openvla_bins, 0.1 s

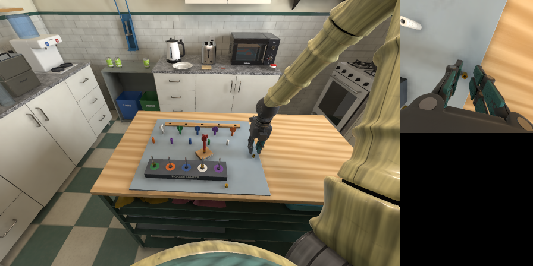R 268 74 798, 0 76 65, 100 2 -2, 26. Base. Head -23 41. Camera 635, 0 -75 -66

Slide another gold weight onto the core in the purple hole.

128 130 130 129 128 128 59 128 128 128 128 128
